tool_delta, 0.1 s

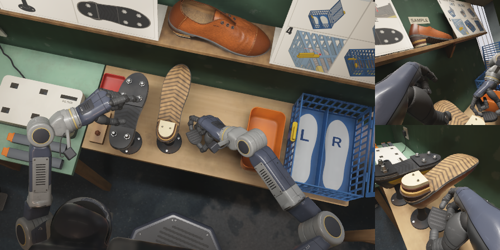R 25 1257 324, -49 85 -20, -41 -2 91, 28, tips 16 18 107, 17 76 108, 6 45 65, -10 42 58, -22 41 53. L -159 1050 349, 73 67 14, -52 67 -53, 45, tips 15 -5 124, 15 -88 125, 6 -43 74, -9 -40 66, -21 -39 60. Base. Camera 1407, 0 96 28, 100 0 0

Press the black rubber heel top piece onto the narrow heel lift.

R515507482491500516485t500505499i501495499m500500500r500500500l501499500 L500500500500500500499t500500500i500501499m500500499r500500500l500500500 B500500500
